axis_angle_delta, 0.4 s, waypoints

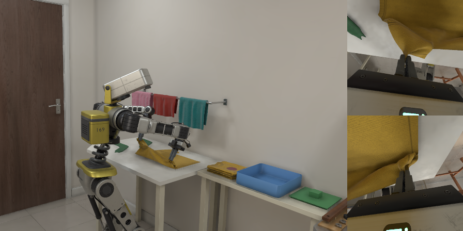R 415 -63 60, -52 -9 -85, 17 -99 1, 3. L 334 214 140, -37 -3 -93, 8 -100 0, 4. Base. Camera -672 -1644 649, 56 81 -16, 83 -56 4

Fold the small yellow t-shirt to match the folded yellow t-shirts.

right position: 0.1 0.0 0.0; rotation: 0.04 0.00 -1.00 0.5; gripper: 0.1
left position: 0.3 0.1 -0.3; rotation: 0.06 1.00 -0.05 0.7; gripper: 0.7
base: 0.0 0.0 0.0
